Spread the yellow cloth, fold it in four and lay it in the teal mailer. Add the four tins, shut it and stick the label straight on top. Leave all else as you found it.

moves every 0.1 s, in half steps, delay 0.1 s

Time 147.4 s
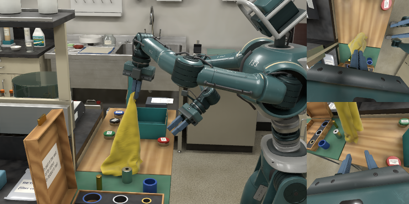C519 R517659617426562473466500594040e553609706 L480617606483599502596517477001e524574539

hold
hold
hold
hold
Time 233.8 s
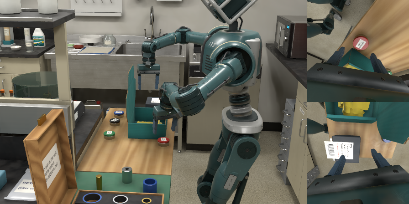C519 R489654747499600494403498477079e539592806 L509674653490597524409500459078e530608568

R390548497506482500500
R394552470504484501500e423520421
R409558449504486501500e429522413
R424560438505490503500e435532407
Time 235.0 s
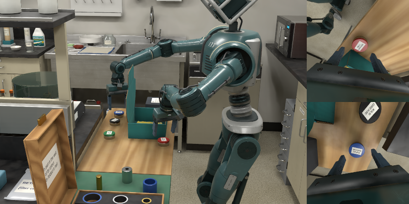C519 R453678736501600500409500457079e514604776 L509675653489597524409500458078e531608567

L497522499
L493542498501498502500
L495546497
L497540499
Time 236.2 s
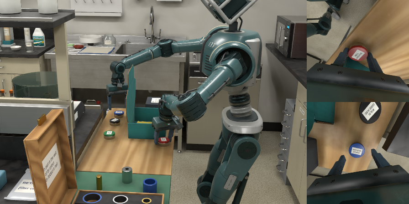C519 R453678736500600500409500457079e514604776 L508686652488596524409500457053e531613568

hold
L500496500
L500484500
L500470500
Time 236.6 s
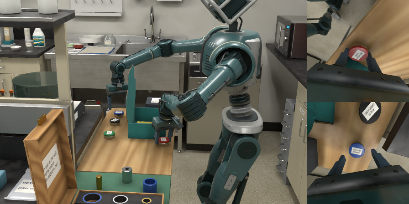C519 R453678736500600500409500457079e514604776 L508685652488596524409500457051e531613568

L500466500e495478497
L500470500e495480497
L500482500
L500494500
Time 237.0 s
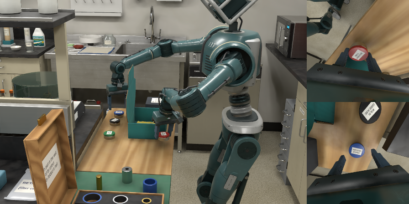C519 R453678736500600500410500457079e514604776 L508678652488596524409500458051e531609568

hold
hold
L487472493500490500500
L475442495499476498500
L469426522497458499500
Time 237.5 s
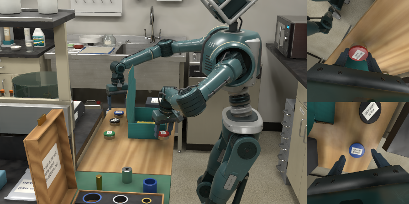C519 R453678736500600500409500457079e514604776 L507676652488596524411500455051e531608567

L465426557498444501500
L453450584500452500500
L438480597500468500500
L429510595500478500500e432514603
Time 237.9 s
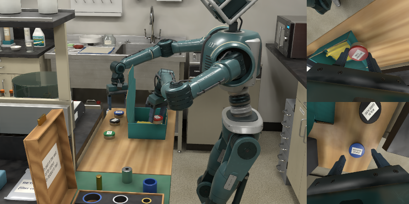C519 R453678736500600500409500458079e514604776 L499661662481597517432500427051e519607578

L433536586500484500500e451518593
L450558562500490500500
L469568535
L486562515503500501500
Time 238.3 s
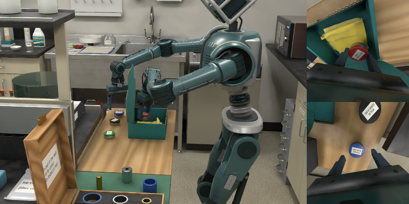C519 R453678736500600500409500457079e514604776 L485668681480597514442500418051e507611599

L495552506503500501500
L498544501
L500538500500500500511
L499524498
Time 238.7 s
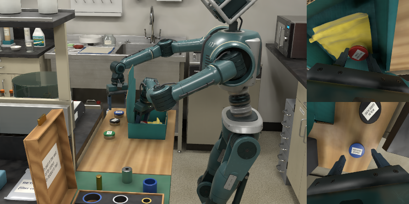C519 R453678736500600500409500457079e514604776 L483679683479597515443500418051e508617601

hold
hold
L502500499
hold
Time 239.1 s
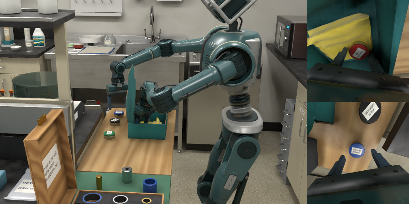C519 R453678736500600500409500457079e514604776 L483682683479597515443500418062e508619602

hold
R506520498 L500490500
R510540497 L500474500
R508546498 L500456500
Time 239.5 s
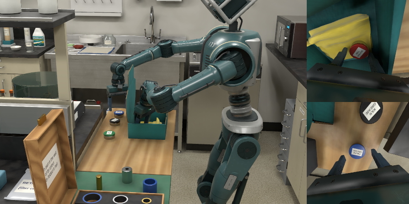C519 R454681736501600500409500457079e514605776 L483681683479597515443500418062e508618602

R502538499501500502462 L499442498500500500515e490468495
R502524499 L508434493500502500500e492462488
L520428483
L534414466
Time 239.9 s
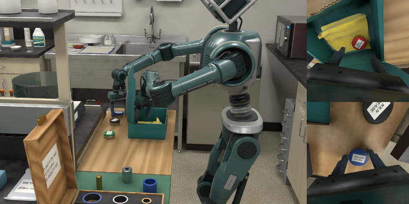C519 R454687735500600500410500457060e515609774 L484668682479597515442500419077e507612600

L539402450
L528406428
R500498500 L507422410498502501500
R500484500 L473458400498514501500
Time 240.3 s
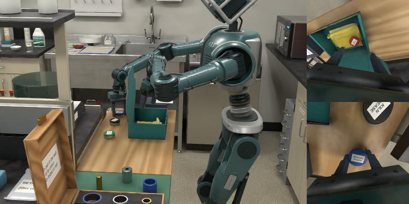C519 R454687735500600500410500457052e515609774 L491647669479597515442500419077e510603588

R500470500 L440494401499526498500
R498464501 L418522410499534498500
R500468500 L407540424500540500500
R500482500 L403552436500544500500e508510493
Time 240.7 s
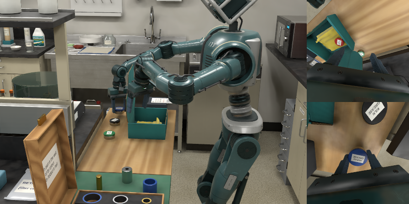C519 R454681735500600500410500457052e515606776 L477647648483597519426500433077e522600573

L399558446500546500500e488512514
L396564463499550503500
R500500500 L399570485499554503500
L417566530501554502500
